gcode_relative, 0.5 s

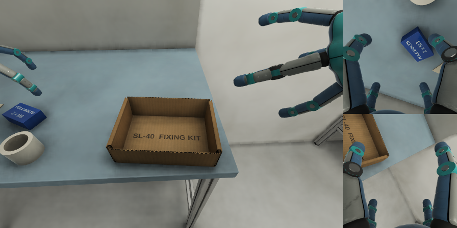R 377 -163 199, 67 35 -65, 47 -88 0, 126, tips 0 -73 123, 73 0 123, 0 73 123, -73 0 123. L 446 355 117, 26 -2 -97, -93 26 -26, 112, tips 0 63 123, 63 0 123, 0 -63 123, -63 0 123. Base. Head 0 46. Camera 156 0 324, 70 0 -72, 0 -100 0

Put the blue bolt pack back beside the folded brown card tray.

T2 G91 G1 X-10.4 Y33.5 Z-10.2 A3.0 B2.6 C-4.7 S112.3
